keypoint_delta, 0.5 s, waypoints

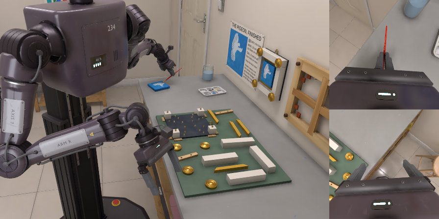R 12 580 649, 41 87 -28, -56 0 -83, 110. L 56 661 1715, 42 82 39, 67 1 -75, 4. Base. Camera 725, 0 47 88, 100 -1 0

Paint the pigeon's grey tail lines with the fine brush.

R500500499501500501501501501 L512506510503500497497500503 B500500500
